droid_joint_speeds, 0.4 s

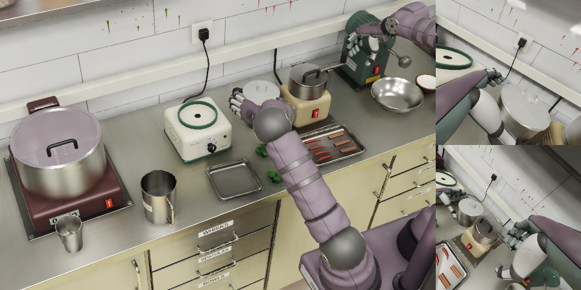R joints 14 13 26 92 -23 39 -4, 655 -240 330, 9 3 -100, 94 33 9, 49, tips 15 10 140, 21 74 141, 4 74 141, -12 74 136, -27 77 121. L joints 3 46 19 100 23 -41 21, 779 59 131, 65 -62 -43, -72 -69 -9, 114, tips 15 44 125, 21 -129 128, 4 -128 128, -13 -129 123, -30 -129 104. Torso joints 529. Camera -547 835 1399, 65 -30 -70, -40 -92 3

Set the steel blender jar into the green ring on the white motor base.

[0.00, 0.00, 0.00, 0.00, 0.00, 0.00, 0.00, 0.57, 0.000, 0.000, 0.000, 0.000, 0.000, 0.000, 0.000, 0.000, 0.000, 0.000, 0.000, 0.000, 0.000, 0.000, 0.000, -0.17, 0.50, 0.05, -0.33, 0.12, -0.79, 0.19, 0.00, 0.000, 0.000, 0.000, 0.000, 0.000, 0.000, 0.000, 0.000, 0.000, 0.000, 0.000, 0.000, 0.000, 0.000, 0.000, 0.000]
